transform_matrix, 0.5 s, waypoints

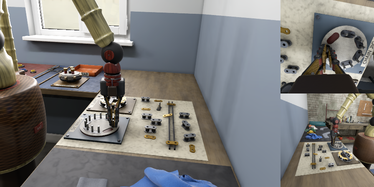R 542 1 836, 0 0 -100, -97 -23 0, 6. Base. Camera 749 -735 1261, -13 92 -37, 99 15 4
matrix: 0.226 -0.974 0.003 0.542 -0.974 -0.226 -0.001 0.001 0.002 -0.003 -1.000 0.836; gripper: 0.006
base: 0.000 0.000 0.000

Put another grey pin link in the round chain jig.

matrix: 0.226 -0.974 0.007 0.542 -0.974 -0.226 -0.007 0.001 0.008 -0.006 -1.000 0.836; gripper: 0.018
